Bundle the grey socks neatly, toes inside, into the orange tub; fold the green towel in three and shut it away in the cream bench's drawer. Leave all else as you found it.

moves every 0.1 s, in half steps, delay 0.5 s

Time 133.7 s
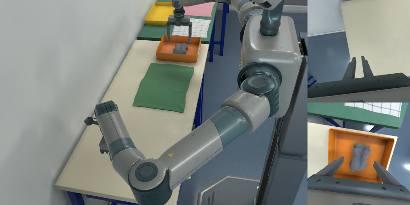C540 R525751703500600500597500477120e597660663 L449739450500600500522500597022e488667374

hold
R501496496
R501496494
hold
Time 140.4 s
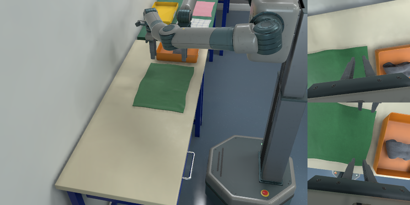C540 R530751651500600500524500597030e561669726 L484751662500600500524500597030e510676579

hold
hold
hold
hold
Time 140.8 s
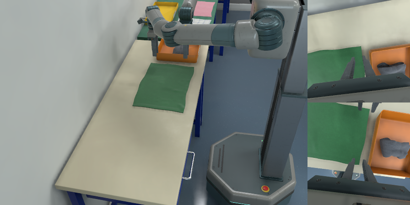C540 R532751657500600500524500597030e563669733 L487751668500600500524500597030e513676586

hold
hold
R503530496 L506530499
R505564495 L510562503500502500500
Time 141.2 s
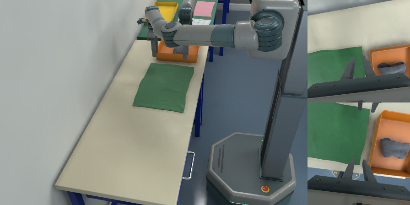C540 R532751656500600500524500597030e564669733 L486751667500600500524500597030e513676586

R507588495500502500500 L514588504
R505590495 L509588505
R503576494 L508574501
R503556494 L506554499
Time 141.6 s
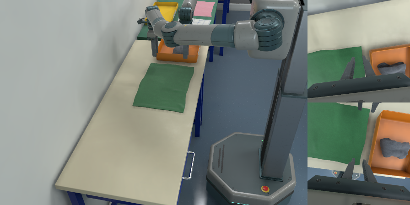C540 R532751656500600500524500597030e564669733 L486751667500600500524500597030e513676586

R503530496 L503528496
hold
hold
hold
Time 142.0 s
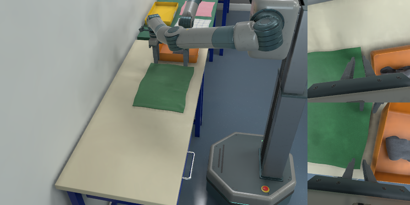C540 R532766656500600500525500597030e564677732 L488766669501600500525500597030e517683589

R502506498500500498490 L503504496500500500490
R502506498500500498490 L503504496500500500490
R502506498502500500490 L502504498502500500490
R502506500502500500490 L502504498502500500490
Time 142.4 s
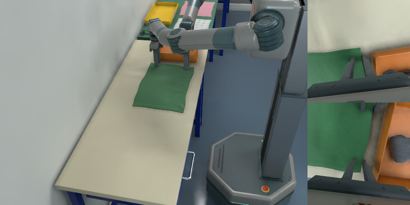C540 R533771655500600500525500597030e565681731 L488771669500600500525500597030e519687591

R502506500502500500490 L502504498502500500490
R502506500500500498495 L500504498500500500495
R502506500500500498495 L500504498500500498495
hold
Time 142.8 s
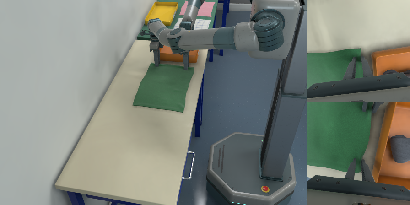C540 R532771655500600500525500597020e565681731 L488771669500600499525501597020e519687591

hold
hold
R504506501502500500490 L502504498502500500490
hold
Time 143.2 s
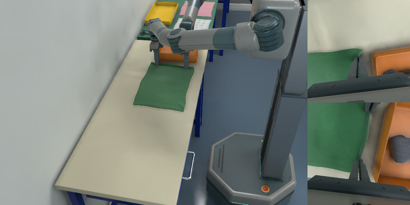C540 R532771655500600500525500597005e564682730 L488771669499600500525500597005e519687591

hold
hold
R504504501
hold
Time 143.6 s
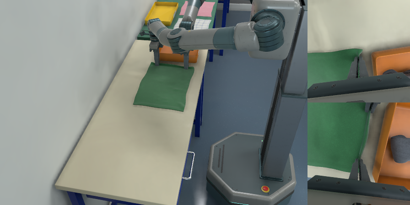C540 R532771655500600500525500597005e564681730 L488771669500600500525500597005e519687591

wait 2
R498474486 L498474484
R494444469 L493444467e462470456
R487420448 L486420445
R486414431e443458459 L484412429
R480420414e431458444 L479416410
R476428400 L475424397
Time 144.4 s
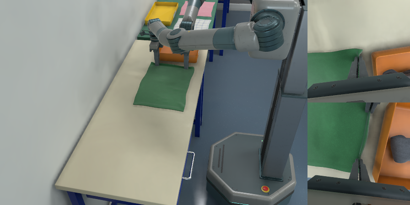C540 R532771655499600500525500597005e564682730 L488771669500600500525500597004e519687591

R472448387 L470444385
R469472380 L469470378
R471506383 L469504380e475502395
R473534391 L472532389
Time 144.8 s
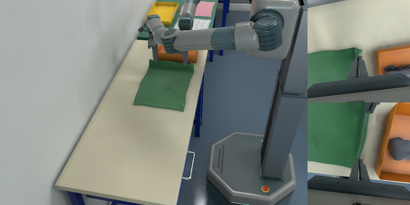C540 R530760648499600500525500597004e558677726 L486760662499600501525500597004e511681580

R478554412 L479552410
R485562433 L485560433
R489564452 L489562452
R493562465 L491560464
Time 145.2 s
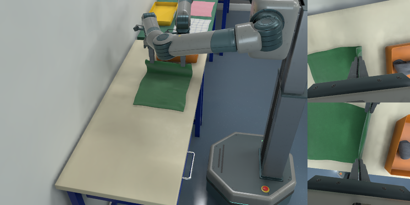C540 R525750629500600501525499597004e544672711 L481750643500600501525499597004e502677560

R497544479 L495540477
L500520488
R500504498 L501502496500500502500
hold
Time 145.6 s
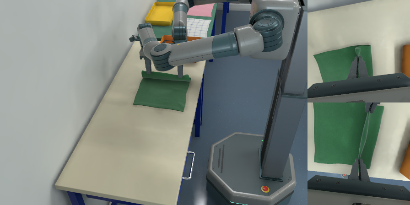C540 R521758613501600501525499597004e536678695 L476758626500600501525499597004e501681545

L502498500
hold
hold
R502500500 L502498502
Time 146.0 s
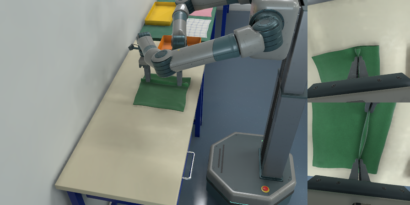C540 R519766608500600501525499597004e535684689 L475766621500600500525499597004e502685541

hold
L504498503
hold
R502498500
L502498500
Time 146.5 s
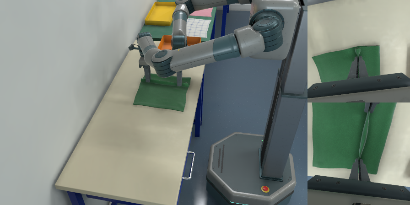C540 R519766608500600500525500597004e535684689 L475766621500600500525500597004e502685541

hold
R501498494500500500526 L501498494500500500526
R498498486 L498498484
R496492473 L494492473
R493484465 L491482462
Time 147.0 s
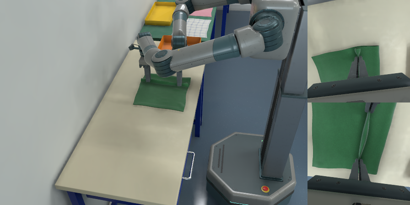C540 R519767608500600500525500597004e535684690 L475766622500600500525500597004e502686541

R490470456 L489466452e492476460
R487456448 L488454444
R486454429 L484454427
R481466410 L481470406
R477484394 L476484389
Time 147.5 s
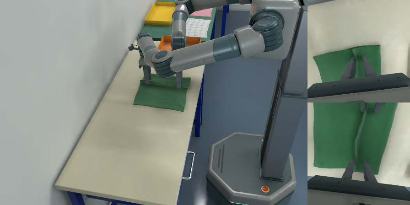C540 R519766606500600500525500597030e535684688 L475766620500600500525500597030e502685539

R474494387 L473494383
R474498385 L475498381e513488409
R476498385 L475498383
R481496408 L481496406
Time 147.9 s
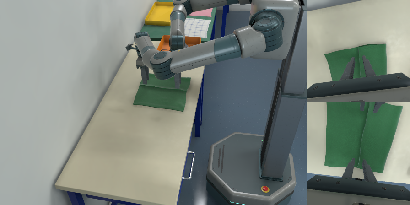C540 R516760597500600500525500597030e531681679 L472760610500600500525500597030e500681530

R490496446 L490496446
hold
hold
hold
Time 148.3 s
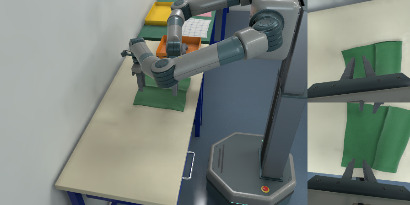C540 R511758578501600501525499597030e527681660 L467758590500600501525499597030e502679513

L502498500
hold
hold
L502498498
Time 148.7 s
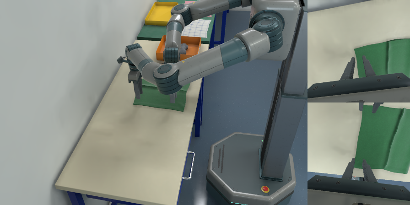C540 R509758565500600501525499597030e527680647 L464758577500600501525499597030e504678503

hold
hold
hold
hold
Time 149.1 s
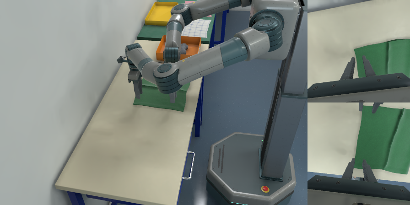C540 R509758566500600501525499597030e527681648 L464758578500600500525500597030e504678503

R509534493500502500500 L508532499500502500500
R514566488 L515566496
R516578488 L515580496
R509564493 L508564497
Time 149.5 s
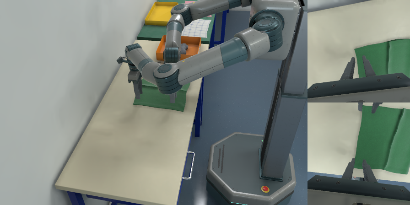C540 R509758566500600500525500597030e527681648 L464758577500600500525500597030e504678503

R507538497 L504536501
hold
R504506503498500500497
R504506503498502500490
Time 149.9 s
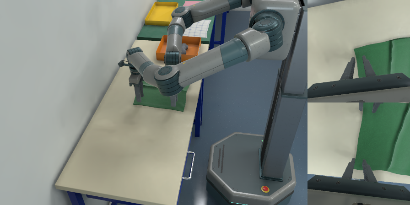C540 R510765564500600501526499597030e528684646 L465765577500600500526500597030e505681503

R502506500498502500505
R502506500498500500509
hold
hold
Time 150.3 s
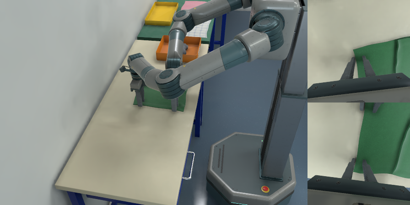C540 R511771563500600501526499597030e529688644 L466771576500600500526500597030e506685504

hold
R502506500498500500490 L504504501498500500490
R502506500498500500490 L504506501498500500490
R502508500498500502490 L504506501498500500490
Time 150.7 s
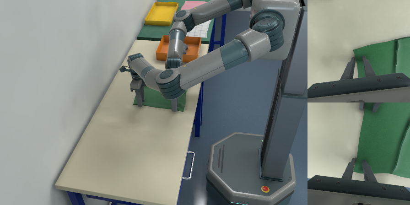C540 R511771564500600501526499596030e529688644 L466771576500600501526499597030e506685503

R502508500498500502490 L502506498500500502490
R502508500498500500494 L502506498500500502492
R502508500498500500494 L501506496498500500495
L501506496498500500500
hold
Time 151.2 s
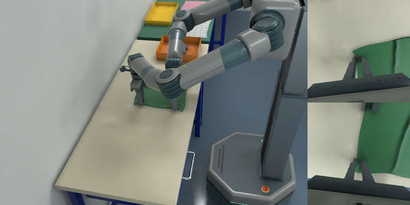C540 R511771564500600501526499597021e529688644 L466771577500600501526499597020e506685504

hold
R502508498500500500490
L503506496498500500490
hold
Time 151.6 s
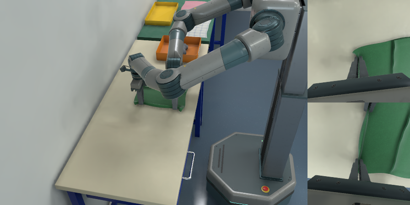C540 R511771564500600501526499597005e529688645 L466771577500600501526499596006e506685504

hold
R502506500
hold
hold
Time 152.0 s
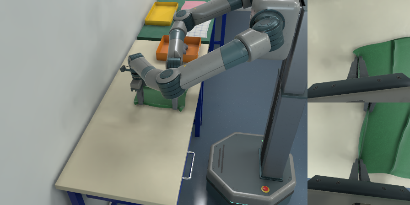C540 R511771564500600501526500597005e529688645 L466771577500600501526499596006e506685504

L502504498
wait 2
R506476517 L506474515e492484511
R511446536 L509446534e487470518
R514422559 L514420557
R520414574 L520412574
R525420593 L525418593
R527428607 L527428609
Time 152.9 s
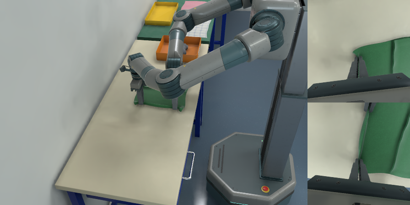C540 R511771564500600501526499597005e529688644 L466771577500600500526499596005e506685504

R529446621 L529448619
R530468626 L530470626e484486613
R530500626 L528500625
R529528619 L527524617
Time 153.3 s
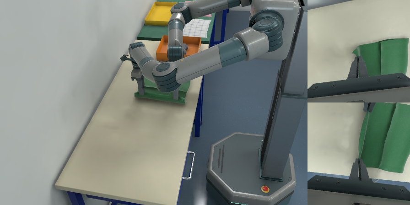C540 R513758574499600500526500597005e527682655 L468758586500600500526500596005e503679508

R526548601 L526546599502500502500
R521556580 L521556580
R518562559 L515562561
R513560546 L511560546
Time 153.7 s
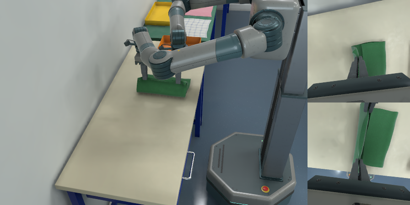C540 R517750594499600500526500597005e529675675 L473750607501600500526500596005e499676525

R508542527 L508542527
R504520513
hold
hold
